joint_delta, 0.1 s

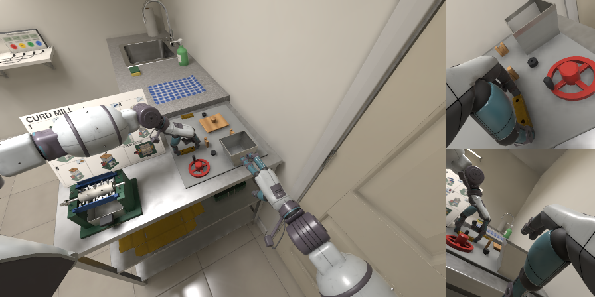R joints -4 35 -28 131 -7 -16 32, 480 -28 981, 63 44 -64, 53 36 77, 119, tips 21 -13 152, 30 129 154, 6 129 155. L joints 57 60 -68 99 84 -45 -25, 631 268 910, 0 0 -100, -58 82 0, 42, tips 22 -15 153, 22 -101 154, 8 -54 91. Torso joints 568. Base. Camera 105 13 1546, 66 11 -75, 16 -99 0

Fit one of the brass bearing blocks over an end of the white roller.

Rt500501500i500499500m500500500 L500500500500500500500484t501478497i502523497m500500496 B500500500
